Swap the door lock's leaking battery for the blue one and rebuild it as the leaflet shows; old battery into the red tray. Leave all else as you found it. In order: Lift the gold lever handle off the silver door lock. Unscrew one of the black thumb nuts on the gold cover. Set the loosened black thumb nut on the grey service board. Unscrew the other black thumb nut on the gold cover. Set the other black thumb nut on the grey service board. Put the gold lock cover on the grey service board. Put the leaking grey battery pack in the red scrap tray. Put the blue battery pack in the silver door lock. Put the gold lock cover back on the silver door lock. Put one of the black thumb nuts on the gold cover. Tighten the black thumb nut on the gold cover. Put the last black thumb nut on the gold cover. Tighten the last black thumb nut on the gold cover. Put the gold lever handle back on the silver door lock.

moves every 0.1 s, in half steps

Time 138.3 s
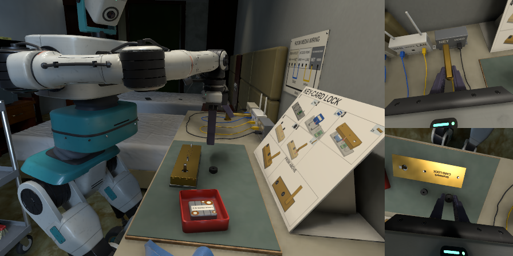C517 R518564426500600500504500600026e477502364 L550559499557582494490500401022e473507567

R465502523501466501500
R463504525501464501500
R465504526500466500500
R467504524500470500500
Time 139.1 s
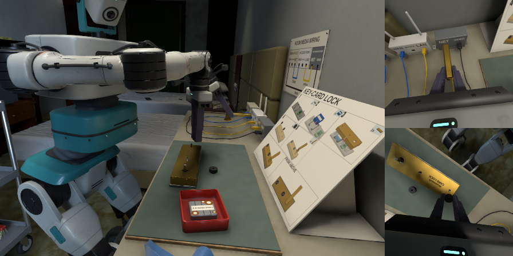C517 R507566434500600501468499595026e477503365 L550559499557582494490500401022e473507567

hold
hold
hold
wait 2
R485502495
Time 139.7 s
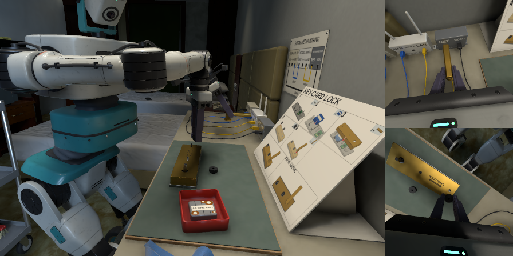C517 R507565434500600500468500595026e477503365 L550559499557582494490500401022e473507567

R474504491
R478506493
R492510497
R497512500499498501500
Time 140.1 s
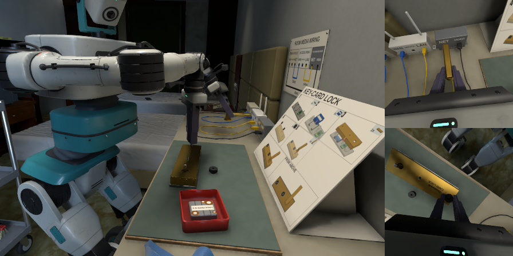C517 R503567432500600500468500595026e476503362 L550559499557582494490500401022e473507567

R499510501
R500512500500500500500
R500514500
R500510500
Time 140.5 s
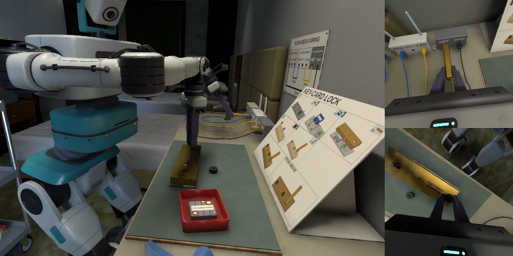C517 R503570433500600500468500595026e476505362 L550559499557582494490500401022e473507567

hold
hold
R500500500500544500500
R500502500500586500500
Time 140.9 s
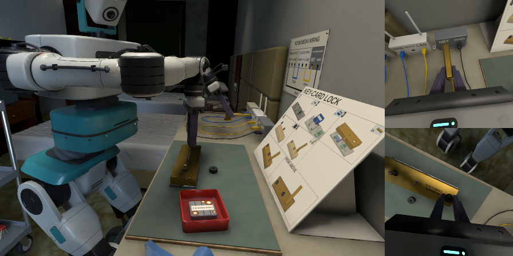C517 R503570433500600500491500600026e476505362 L550559499557582494490500401022e473507567

R500502500500600500500
R500500500500602500500
R500500500500602500500
R500500500500600500500
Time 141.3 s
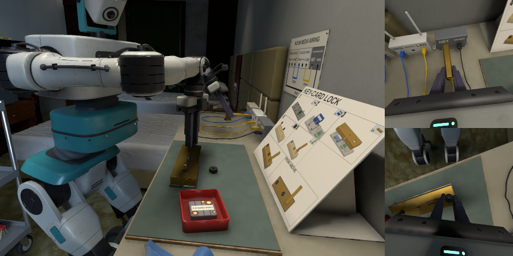C517 R503570433500600500563500578026e476504362 L550559499557582494490500401022e473507567

R500500500500600500500
R500500500500602500500
R500500500500602500500
R500500500500602500500
